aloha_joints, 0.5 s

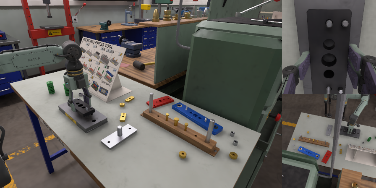R joints -92 103 80 109 -106 -95 71, 601 266 60, 0 0 -100, 100 0 0, 58. Torso joints 611. Base. Camera 287 -396 485, 65 60 -47, 69 -73 2
[-1.600, 1.806, 1.404, 1.899, -1.850, -1.650, 1.238, 0.48, 0.611, 0.000, 0.000, 0.000]

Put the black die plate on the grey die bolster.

[-1.601, 1.794, 1.431, 1.911, -1.829, -1.627, 1.234, 0.40, 0.612, 0.000, 0.000, 0.000]
